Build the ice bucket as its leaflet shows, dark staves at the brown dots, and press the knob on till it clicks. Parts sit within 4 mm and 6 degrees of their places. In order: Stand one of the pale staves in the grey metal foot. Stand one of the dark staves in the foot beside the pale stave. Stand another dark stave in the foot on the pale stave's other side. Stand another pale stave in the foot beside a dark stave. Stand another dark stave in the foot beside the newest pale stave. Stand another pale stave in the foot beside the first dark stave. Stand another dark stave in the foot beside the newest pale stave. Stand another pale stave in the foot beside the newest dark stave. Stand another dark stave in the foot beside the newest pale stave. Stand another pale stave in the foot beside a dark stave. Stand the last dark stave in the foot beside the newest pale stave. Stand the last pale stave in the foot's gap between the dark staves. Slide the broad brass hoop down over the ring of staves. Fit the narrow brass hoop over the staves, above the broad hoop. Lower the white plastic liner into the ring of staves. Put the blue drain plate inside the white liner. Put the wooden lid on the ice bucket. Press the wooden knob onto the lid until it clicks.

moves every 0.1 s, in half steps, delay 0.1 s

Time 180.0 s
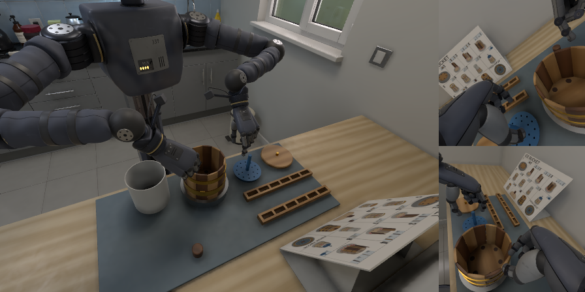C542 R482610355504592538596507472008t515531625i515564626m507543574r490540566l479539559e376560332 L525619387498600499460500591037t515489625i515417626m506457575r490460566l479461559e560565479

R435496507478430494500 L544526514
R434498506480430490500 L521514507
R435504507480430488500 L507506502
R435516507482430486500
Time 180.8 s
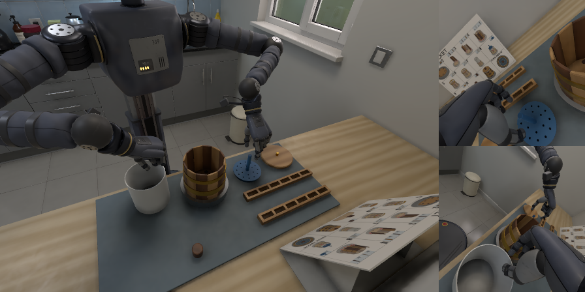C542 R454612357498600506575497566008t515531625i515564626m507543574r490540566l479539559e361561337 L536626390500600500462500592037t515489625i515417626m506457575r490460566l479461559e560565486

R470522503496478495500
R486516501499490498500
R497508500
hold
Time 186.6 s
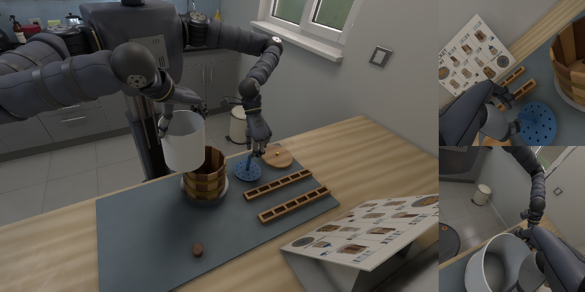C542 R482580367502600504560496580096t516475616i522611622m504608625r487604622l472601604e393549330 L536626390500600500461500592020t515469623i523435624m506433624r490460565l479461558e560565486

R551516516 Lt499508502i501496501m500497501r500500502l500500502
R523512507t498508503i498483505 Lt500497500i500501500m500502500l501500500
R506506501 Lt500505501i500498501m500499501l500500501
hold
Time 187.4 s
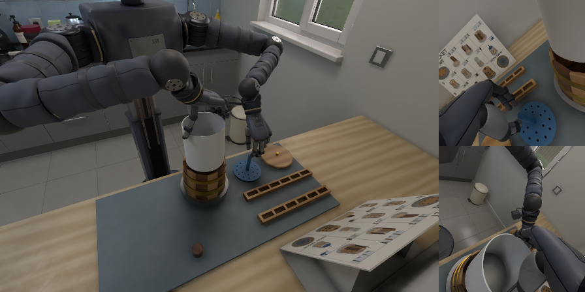C542 R493583370502600503560496580096t515474615i522610623m504608625r488604622l472602604e405550331 L536626390500600500461500592025t515473624i523433626m506433625r490460566l479461560e560565486

R501506504506500505500
R501512504
R501518502
R500526500
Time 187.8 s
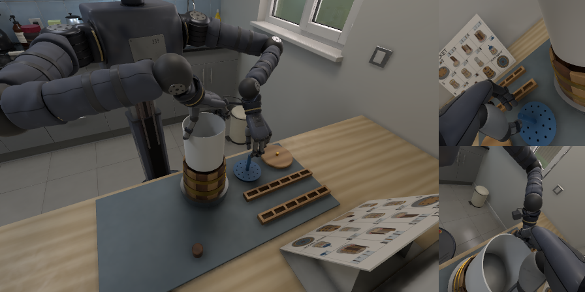C542 R494584371500600506561495579096t515474615i522610623m504608625r488604622l472602604e406551331 L536626390500600500461500592025t515473624i523433626m506433625r490460566l479461560e560565486

R500534500
R500548500
R500558500e496522501
R498564501e493522501
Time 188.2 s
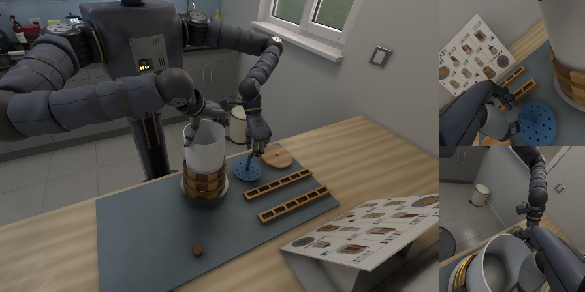C542 R494592371500600506561495579096t515474615i522610623m504608625r488604622l472602604e405555331 L536626390500600500461500592025t515473624i523433626m506433625r490460566l479461560e560565486

R500564500
R500564500t499508504i497483505r501496501
R500560500
R499554498
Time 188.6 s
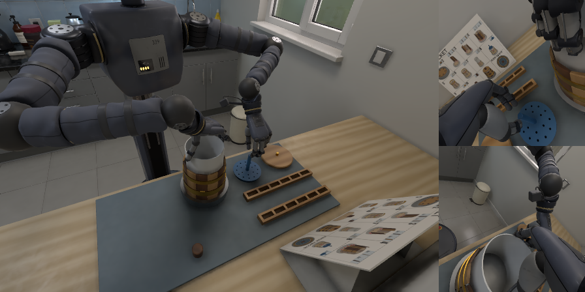C542 R494607371500600506561495579096t515474615i522610623m504608625r488604622l472601604e405561332 L536626390500600500461500592025t515473624i523433626m506433625r490460566l479461560e560565486

R498542501
R498522501
R500506500
hold
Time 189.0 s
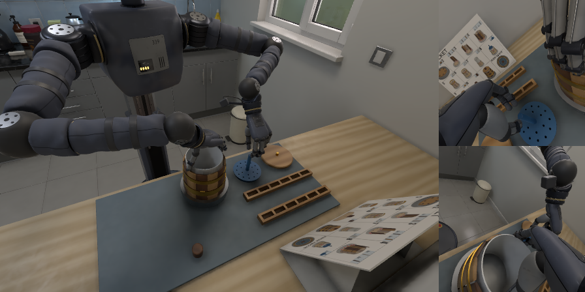C542 R494616371500600506561495579096t515474615i521609623m504607625r488603622l472601604e404566333 L536626390500600500461500592025t515473624i523433626m506433625r490460566l479461560e560565486

hold
Rt499507503i499487504m500495501r501498501
Rt499502501i500496501m500498500r500499500
Rt500499500i500501500m500501500r500501500l500501499
Rt500497499i500502499m500502499r500502499l500502498
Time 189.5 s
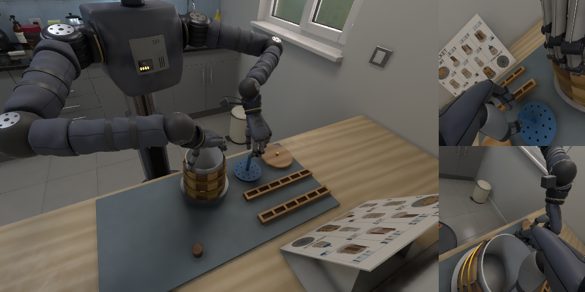C542 R494616371500600506561495579096t516473615i521610623m504608625r488604622l472601604e404566333 L536626390500600500461500592025t515473624i523433626m506433625r490460566l479461560e560565486

Rt500496498i500504498m500503498r500503499l500504497
Rt500496497i500504497m500504497r500505498l500505497
Rt500496496i500513491m500513491r500514492l500511492
Rt500498497i500510492m500512492r500512492l500511492
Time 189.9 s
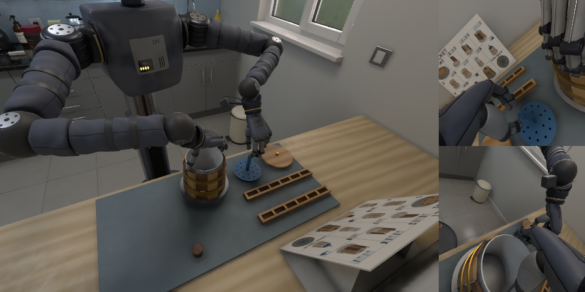C542 R494616371500600506561495579096t516469612i521614620m504612622r488608621l472606601e404566333 L536626390500600500461500592025t515473624i523433626m506433625r490460566l479461560e560565486

Rt499501500l499510492
Rt499504503r500507495l499506495
R500496500
R500478500i500500501l500502498
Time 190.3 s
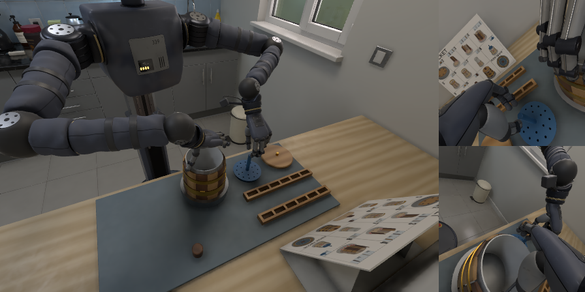C542 R494616371500600506561495579096t515470612i521623613m504623615r487621612l471618591e404566333 L536626390500600500461500592025t515473624i523433626m506433625r490460566l479461560e560565486

R499460498500502500500
R500462487500510500500e491474495
R501476472500522500500i500499500
R504492444500540500500
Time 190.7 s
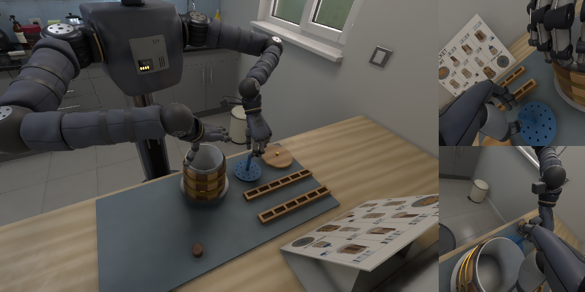C542 R494609369500600506565495576096t515471614i521623614m504623615r488623611l471619590e403563332 L536626390500600500461500592025t515473624i523433626m506433625r490460566l479461560e560565486

R505504418498556501500
R504516398496568501500
R504526391496574501500e459486496
R500540396497574500500
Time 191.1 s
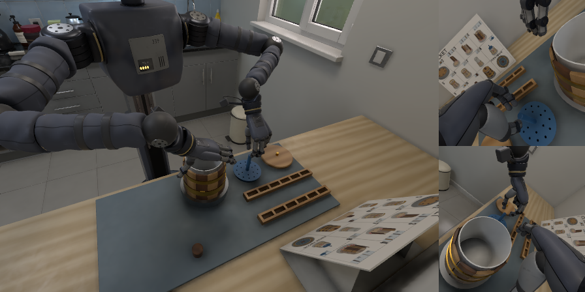C542 R495611351502600504591497541096t515471613i521622614m504623615r488623611l471619590e395560331 L536626390500600500461500592025t515473624i523433626m506433625r490460566l479461560e560565486

R497552401497574502500
R493566409497576502500
R491576416497576502500
R490582422497574502500
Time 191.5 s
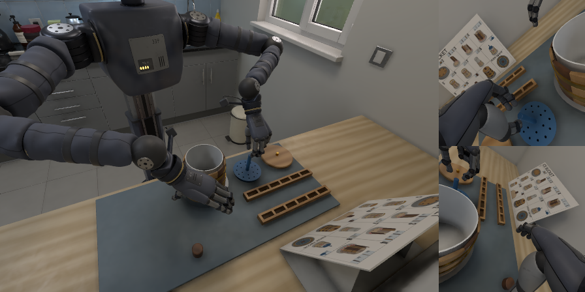C542 R494623330502600502599499486096t515471613i521622614m504623615r488623611l471619590e390561331 L536626390500600500461500592025t515473624i523433626m506433625r490460566l479461560e560565486

R491580426497570502500
R493570435497556502500
R495556448498538501500e521526507
R495536468498518501500
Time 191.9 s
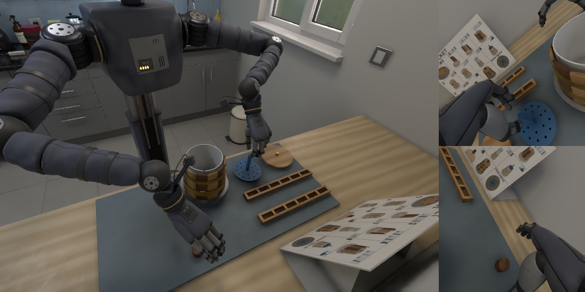C542 R492639314500600501582500443096t515471613i521622614m504623615r488623611l471619590e393569332 L536626390500600500461500592025t515473624i523433626m506433625r490460566l479461560e560565486

R497518487
R499506496
hold
hold
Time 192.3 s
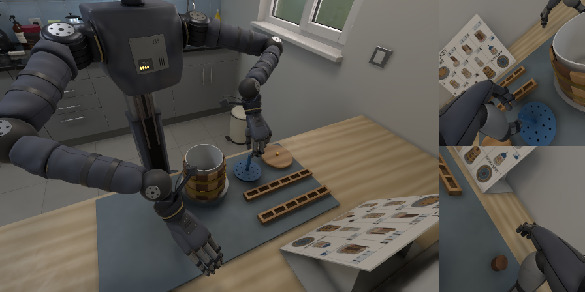C542 R492642311500600500580500440096t515471613i521622614m504623615r488623611l471619590e395571333 L536626390500600500461500592025t515473624i523433626m506433625r490460566l479461560e560565486

hold
Rt500501501i500498502m500499501r500498501
Rt501506505i501493506m501495504r500476507l501492507
Rt503511507i502488508m501489507r500437496l503460516
Rt501514508i502486509m502486509r502425469l506428499
Rt501511506m501488507r502445451l507431466
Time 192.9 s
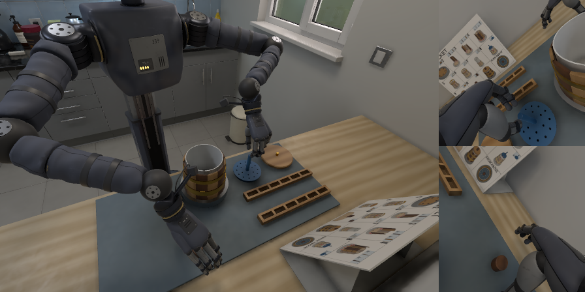C542 R492642311500600500580500440096t516476618i522616619m505618619r487595617l472607599e395571333 L536626390500600500461500592025t515473624i523433626m506433625r490460566l479461560e560565486

Rt499507503m501493504r502478464l505462457
Rt499503501r501496484l502491470
hold
Rr500500498l501500496 L500502500
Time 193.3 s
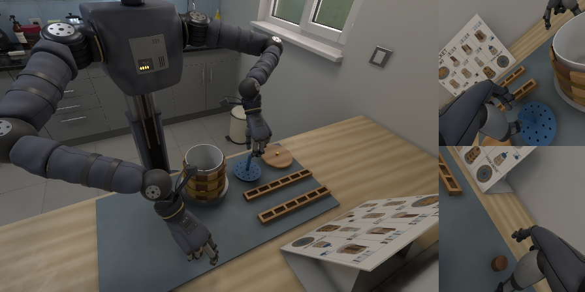C542 R492642311500600500580500440096t516487623i523606624m506606625r490540571l478539564e395571333 L536626390500600500461500592025t515473624i523433626m506433625r490460566l479461560e560565486

Rr500500498 L500518500
Rr500500498 L498536501
Rr500500498 L498540501
Rr500500498 L498534501
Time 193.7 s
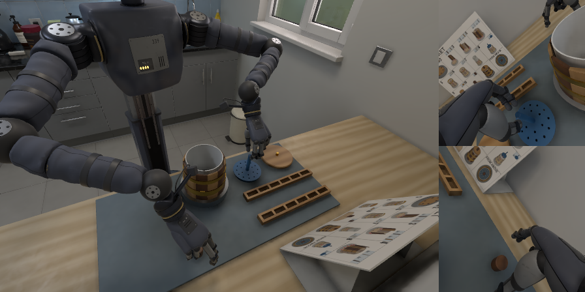C542 R492642311500600500580500440096t515488623i523606624m506606625r490540568l479539560e395571333 L536630390500600500461500592025t515473624i523433626m506433625r490460566l479461560e560566486

Rr500500498 L500520500499500498500
hold
hold
Lt500496500i500505500m500505500
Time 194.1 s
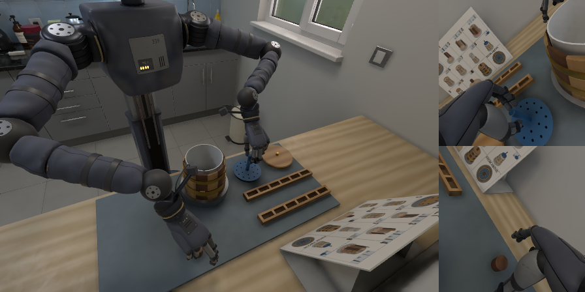C542 R492642311500600500580500440096t515488623i523606624m506606625r490540566l479539560e395571333 L536634390500600500461500592025t515473624i523433626m506433625r490460566l479461560e559569485

Lt500495500i500506500
Lt500495500i500506500m500506500
Lt500496500i500506500m500506500
Lt500496500i500506500m500506500
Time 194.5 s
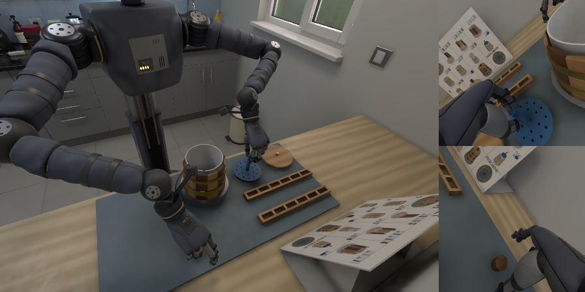C542 R492642311500600500580500440096t515488623i523606624m506606625r490540566l479539560e395571333 L536634390500600500461500592015t515469624i523438626m506438626r490460566l479461560e559569485

Lt500496500i500506500m500506500
Lt500501500i500507500m500506500
Li500501499m500506499
Lt500494498i499504498m500502498
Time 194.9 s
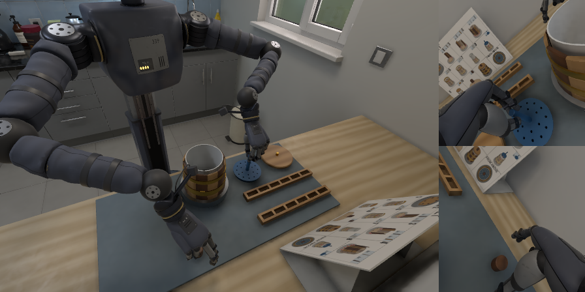C542 R492642311500600500580500440096t515488623i523606624m506606625r490540566l479539560e395571333 L536634390500600499461501592008t515468625i524445627m506446626r490460566l479461560e559569485

Lt501488497i499504498m500501498r500500498l500500498
Rt500504501i500492501m500496500 L498498501t501486496m500501498r500500497l501500497
Rt500512502i500484502m500488500 L497478500t501490498
Rt500511501i500485501 L496454498t501492498i499506498m500504498r500500497l501499497
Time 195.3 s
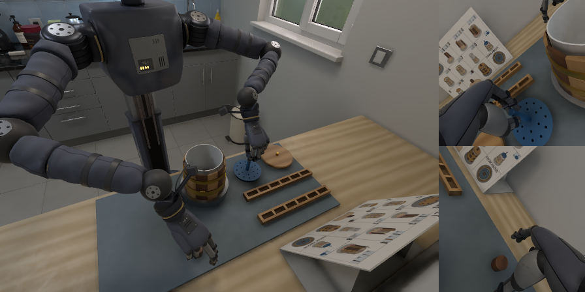C542 R492642311500600500580500440096t515490624i523601625m506604625r490540566l479539560e395571333 L536634390500600500461500592006t515465624i524444626m506445625r490460564l479461557e559569485

Rt500513500i500488500m500489500 L492428496r500500497
Rt500510500i500490500m500488500 L486410495l500500498e508458491
Rt500511500i500489500m500488500 L483398491t501491497r500500497l500500498
Rt500512500i500496500m500488500 L479396489t501490497i498507497m499505498l500500498
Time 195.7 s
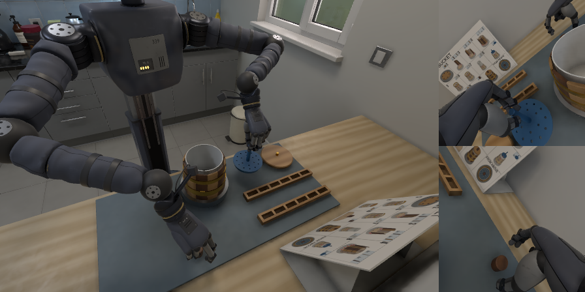C542 R492642311500600500580500440066t515506625i523584626m506588626r490540566l479539560e395571333 L534617389500600499461501592006t515465624i525444626m507445625r490460561l479460555e561563485

Ri500496500m500495500 L472398486t501489496r500499497l500499498
Rt500503500i500497500m500495500 L465402481l500499498
Rt500502500 L452412474e500458444
Rt500502499m500497499r500500499l500500499 L437428468r499499499l500499499e494458426
